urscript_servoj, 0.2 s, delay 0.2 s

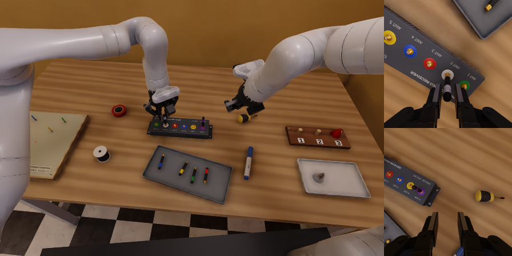R joints 7 9 -13 115 4 28 -3, 500 -178 193, 44 16 -89, 34 -94 0, 27. L joints -2 60 -70 71 55 83 92, 566 72 99, 0 0 -100, -44 90 0, 18. Camera 50 -4 670, 61 -4 -79, -7 -100 0
servoj([0.1243, 0.1558, -0.2259, 2.0101, 0.0689, 0.4971, -0.0474]) # right
rq_move(175) # right
servoj([-0.0294, 1.0480, -1.2169, 1.2394, 0.9570, 1.4476, 1.6058]) # left
rq_move(202) # left

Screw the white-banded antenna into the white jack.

servoj([0.0227, 0.9531, -1.0095, 1.2430, 0.7851, 1.3457, 1.3648]) # left
